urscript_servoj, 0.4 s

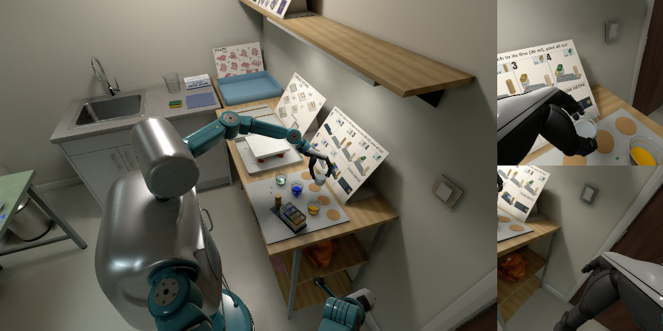R joints 105 73 -110 114 69 -42 55, 495 -293 1027, 0 28 -96, 100 2 0, 71, tips 15 -12 123, 16 105 124, 6 43 74. L joints 100 37 -114 60 133 -31 5, 664 211 1030, -5 -51 -86, -99 11 -1, 48, tips 15 -14 124, 21 -77 125, 4 -77 125. Torso joints 355. Base. Camera 183 -503 1832, 16 73 -66, 96 -26 -6
servoj([1.8336, 1.2741, -1.9236, 1.9963, 1.2122, -0.7369, 0.9562]) # right
rq_move(66) # right
set_thumb([0.015, -0.012, 0.123]) # right
set_index([0.016, 0.105, 0.124]) # right
set_middle([0.006, 0.043, 0.074]) # right
servoj([1.7369, 0.6486, -1.9927, 1.0498, 2.3287, -0.5408, 0.0886]) # left
rq_move(128) # left
set_thumb([0.015, -0.014, 0.124]) # left
set_index([0.021, -0.077, 0.125]) # left
set_middle([0.004, -0.077, 0.125]) # left
set_torso([0.355])
set_base([0.000, 0.000, 0.0000])

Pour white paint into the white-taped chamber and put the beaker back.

rq_move(67) # right
servoj([1.7388, 0.7200, -1.8906, 1.1807, 2.3097, -0.7020, -0.1358]) # left
rq_move(167) # left
set_thumb([0.016, -0.031, 0.121]) # left
set_index([0.020, -0.066, 0.123]) # left
set_middle([0.005, -0.070, 0.123]) # left
